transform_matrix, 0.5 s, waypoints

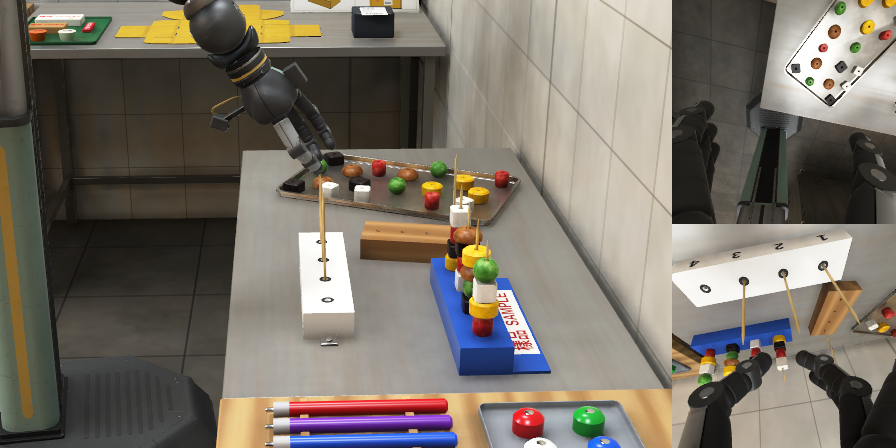R 376 -659 210, 56 -3 -83, 20 98 9, 23, tips 0 -21 145, 23 107 125, 0 19 147, -23 33 146. L 483 -54 404, 0 0 -100, 0 -100 0, 126, tips 0 76 145, 23 -74 147, 0 -74 147, -23 -74 147. Base. Camera 111 -2166 717, 18 91 -37, 98 -19 0
right matrix: -0.806 0.196 0.558 0.376 0.215 0.976 -0.032 -0.659 -0.551 0.094 -0.829 0.210; gripper: 0.023; thumb: 0.000 -0.021 0.145; index: 0.023 0.107 0.125; middle: 0.000 0.019 0.147; ring: -0.023 0.033 0.146
left matrix: 1.000 0.000 -0.003 0.483 0.000 -1.000 0.002 -0.054 -0.003 -0.002 -1.000 0.404; gripper: 0.126; thumb: 0.000 0.076 0.145; index: 0.023 -0.074 0.147; middle: 0.000 -0.074 0.147; ring: -0.023 -0.074 0.147
base: 0.000 0.000 0.000

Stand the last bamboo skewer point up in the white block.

right matrix: -0.796 0.247 0.553 0.478 0.261 0.964 -0.055 -0.615 -0.547 0.101 -0.831 0.202; index: 0.023 0.106 0.126; ring: -0.023 0.033 0.147
left matrix: 1.000 0.000 -0.002 0.483 0.000 -1.000 0.003 -0.054 -0.002 -0.003 -1.000 0.404
